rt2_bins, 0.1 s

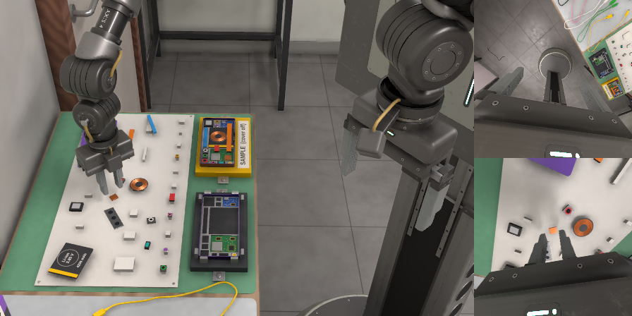R 456 -490 40, 0 0 -100, -100 3 0, 25. L 368 120 446, 0 0 -100, 0 -100 0, 110. Base. Camera 840 398 957, -48 -57 -67, -77 63 1

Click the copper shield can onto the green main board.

0 128 128 125 127 128 127 197 128 128 128 128 128 128 0 128 128 128
